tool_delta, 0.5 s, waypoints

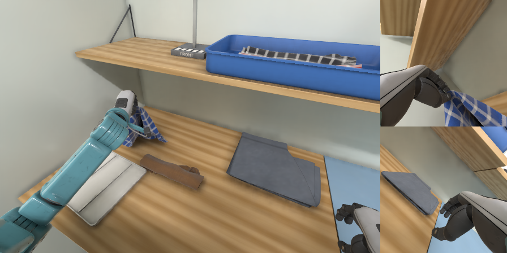R 341 414 160, 15 94 32, 41 -35 84, 40, tips 15 20 125, 21 74 125, 4 74 125. L -208 324 548, -8 66 75, 6 75 -66, 0, tips 16 -41 123, 21 -55 125, 4 -56 124. Base. Head 26 37. Camera 1317, 0 61 80, 100 0 0

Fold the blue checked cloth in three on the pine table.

R500500500500500500499t500500500i500500500m500500500 L481502459503505502500t500494498i499506498m500500500 E499500
